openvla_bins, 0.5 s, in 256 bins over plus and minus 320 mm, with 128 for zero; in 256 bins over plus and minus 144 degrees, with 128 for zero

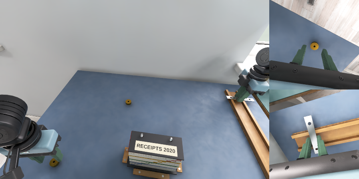R 479 35 598, -1 71 70, -17 69 -71, 17. L -256 206 395, 0 72 69, -100 5 -5, 45. Base. Head 0 44. Camera 1229, 0 -72 -69

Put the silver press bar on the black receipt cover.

97 124 100 128 128 128 24 128 128 128 128 128 128 104 128 128 128 128 128
